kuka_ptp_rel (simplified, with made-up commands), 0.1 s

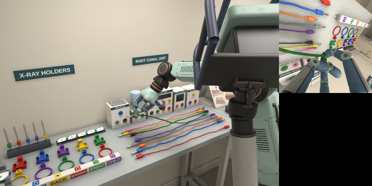R joints -14 1 85 31 63 -68, 504 233 144, 19 56 -80, 27 76 59, 20, tips 0 28 102, 12 1 144, -13 1 145. Torso joints 20. Base. Camera -197 583 553, 83 -44 -36, -47 -88 -2

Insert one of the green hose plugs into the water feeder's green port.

PTP_REL {A1 -0.81, A2 -2.29, A3 1.33, A4 -3.34, A5 -2.55, A6 7.73}
GRIP(4.9)
